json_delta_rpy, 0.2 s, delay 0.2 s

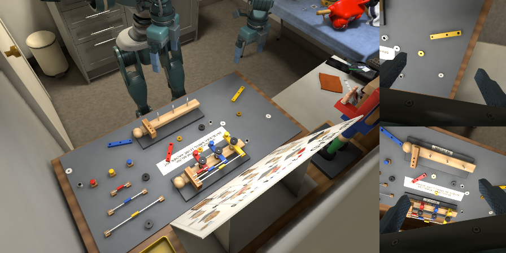R 482 -175 1208, 0 0 -100, -50 86 0, 110. L 533 162 1109, 0 0 -100, 0 100 0, 110. Base. Camera 1036 -486 1699, -48 36 -80, 58 82 2

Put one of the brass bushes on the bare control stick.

{"base": {"forward": 52.5, "left": -15.2, "turn_left": 0.0}}
